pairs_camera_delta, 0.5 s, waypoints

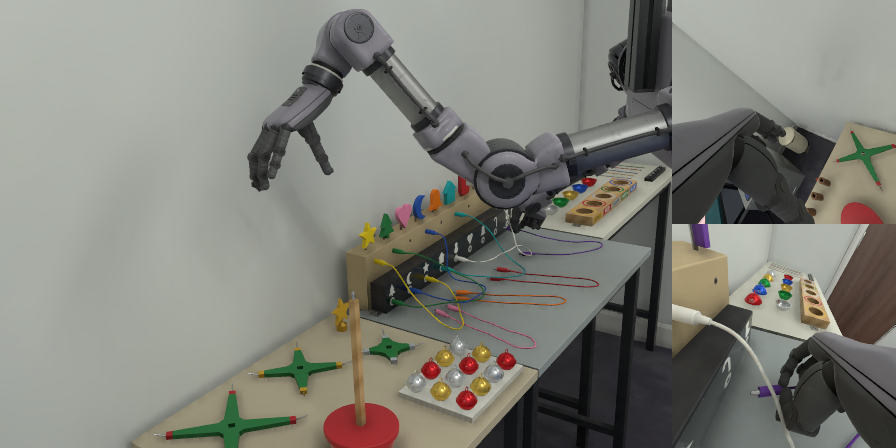R 528 23 2120, -16 84 52, 78 -21 58, 0, tips 13 38 108, 21 50 109, 5 45 62, -12 43 56, -28 40 51. L -67 -78 1145, 11 96 25, 90 -21 40, 96, tips 15 12 123, 26 -105 124, 5 -106 125, -16 -106 122, -40 -102 103. Base. Camera 806, -6 -94 -34

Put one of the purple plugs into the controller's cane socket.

R: position x=-10 y=+15 z=+20 rotation rx=-2.6 ry=+14.0 rz=+1.2 thumb thumb_x=+3 thumb_y=+5 thumb_z=-2 index index_x=+0 index_y=-6 index_z=-3 middle middle_x=+0 middle_y=+0 middle_z=+1 ring ring_x=+0 ring_y=+0 ring_z=+0 little little_x=+0 little_y=+0 little_z=+0 | L: position x=+0 y=+0 z=+0 rotation rx=+0.1 ry=+0.5 rz=+0.1 | base forward=+0 left=+0 turn_left=+0.0
